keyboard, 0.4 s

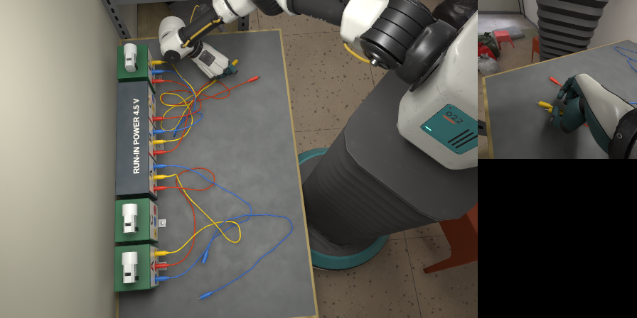R -35 1060 632, 33 88 34, 71 0 -70, 8, tips 17 31 107, 18 64 108, 7 44 74, -10 40 66, -22 39 59. Base. Camera 1094, 0 96 29, 100 0 0

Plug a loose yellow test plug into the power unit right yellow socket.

> d5 f4 w4 k1 x1
